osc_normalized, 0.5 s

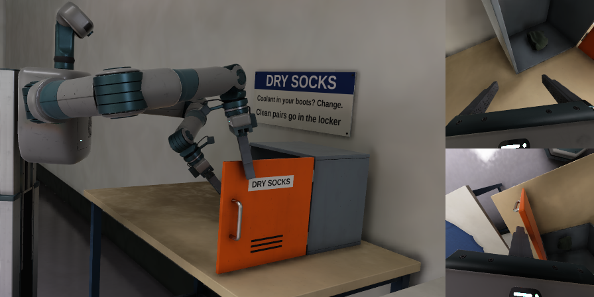R 652 -340 1086, 28 1 -96, -4 100 -1, 0. L 615 90 926, 65 14 -75, 21 -98 -1, 122. Base. Camera 507 -1552 1308, 5 99 -13, 100 -5 6

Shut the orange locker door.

[-0.286, 0.668, 0.007, 0.003, 0.006, 0.207, 1.00, -0.424, 0.637, 0.171, -0.042, 0.233, -0.252, -0.91, 0.000, 0.000, 0.000]
